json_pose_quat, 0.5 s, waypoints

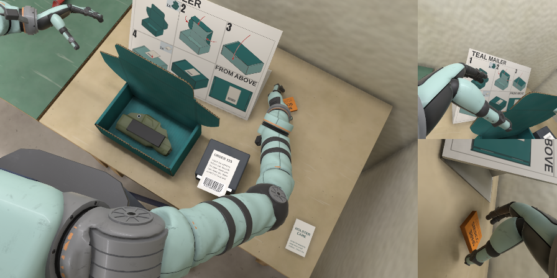R 553 -423 28, 41 -46 -79, 80 59 7, 75, tips 13 -5 104, 18 83 106, 3 82 106. L 463 101 278, -17 -93 -32, -99 15 8, 81, tips 13 10 103, 18 -89 104, 3 -89 105. Camera 41 -347 1050, 31 10 -95, 32 -95 1
{"right": {"position": [0.553, -0.423, 0.028], "rotation": [0.303, 0.436, 0.839, -0.117], "gripper": 0.075, "thumb": [0.013, -0.005, 0.104], "index": [0.018, 0.083, 0.106], "middle": [0.003, 0.082, 0.106]}, "left": {"position": [0.463, 0.101, 0.278], "rotation": [0.463, 0.548, -0.601, 0.353], "gripper": 0.081, "thumb": [0.013, 0.010, 0.103], "index": [0.018, -0.089, 0.104], "middle": [0.003, -0.089, 0.105]}}

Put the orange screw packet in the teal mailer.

{"right": {"position": [0.555, -0.423, 0.013], "rotation": [0.306, 0.433, 0.840, -0.119], "gripper": 0.053, "thumb": [0.013, 0.007, 0.105], "index": [0.018, 0.075, 0.106], "middle": [0.003, 0.077, 0.105]}}
